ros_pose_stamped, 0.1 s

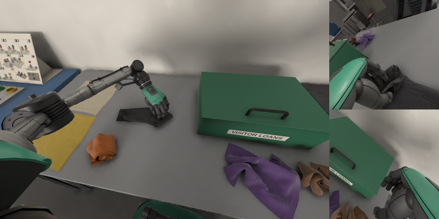R 426 -374 283, 0 0 -100, 98 21 0, 47, tips 15 16 124, 21 78 125, 4 78 125, -13 78 122, -27 80 109. L 482 204 28, -6 -12 -99, 47 87 -14, 24, tips 15 -27 124, 21 -67 125, 4 -67 125, -12 -67 122, -28 -69 109. Base. Head 19 40. Camera 141 27 479, 62 25 -74, 32 -95 -5
right_pose: {position: {x: 0.4264, y: -0.3744, z: 0.2831}, orientation: {x: -0.627, y: -0.779, z: 0.001, w: 0.000}}
right_gripper: {position: 0.0467}
right_thumb: {thumb_x: 0.0145, thumb_y: 0.0161, thumb_z: 0.1245}
right_index: {index_x: 0.0210, index_y: 0.0778, index_z: 0.1254}
right_middle: {middle_x: 0.0042, middle_y: 0.0777, middle_z: 0.1249}
right_ring: {ring_x: -0.0130, ring_y: 0.0779, ring_z: 0.1219}
right_little: {little_x: -0.0274, little_y: 0.0799, little_z: 0.1095}
left_pose: {position: {x: 0.4817, y: 0.2044, z: 0.0283}, orientation: {x: -0.243, y: -0.968, z: 0.066, w: 0.017}}
left_gripper: {position: 0.0244}
left_thumb: {thumb_x: 0.0148, thumb_y: -0.0274, thumb_z: 0.1244}
left_index: {index_x: 0.0210, index_y: -0.0668, index_z: 0.1255}
left_middle: {middle_x: 0.0038, middle_y: -0.0670, middle_z: 0.1252}
left_ring: {ring_x: -0.0124, ring_y: -0.0667, ring_z: 0.1217}
left_little: {little_x: -0.0278, little_y: -0.0687, little_z: 0.1091}
base: {forward: 0.0000, left: 0.0000, turn_left: 0.000}
head: {pan: 0.331, tilt: 0.700}

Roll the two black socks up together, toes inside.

right_pose: {position: {x: 0.4266, y: -0.3742, z: 0.2831}, orientation: {x: -0.627, y: -0.779, z: 0.001, w: 0.000}}
right_gripper: {position: 0.0468}
right_thumb: {thumb_x: 0.0146, thumb_y: 0.0159, thumb_z: 0.1245}
right_middle: {middle_x: 0.0042, middle_y: 0.0778, middle_z: 0.1249}
right_ring: {ring_x: -0.0129, ring_y: 0.0780, ring_z: 0.1219}
right_little: {little_x: -0.0274, little_y: 0.0800, little_z: 0.1095}
left_pose: {position: {x: 0.4830, y: 0.2066, z: 0.0278}, orientation: {x: -0.244, y: -0.970, z: -0.009, w: -0.002}}
left_gripper: {position: 0.0344}
left_thumb: {thumb_x: 0.0148, thumb_y: -0.0214, thumb_z: 0.1244}
left_index: {index_x: 0.0210, index_y: -0.0748, index_z: 0.1255}
left_middle: {middle_x: 0.0038, middle_y: -0.0750, middle_z: 0.1252}
left_ring: {ring_x: -0.0124, ring_y: -0.0727, ring_z: 0.1217}
left_little: {little_x: -0.0278, little_y: -0.0747, little_z: 0.1091}
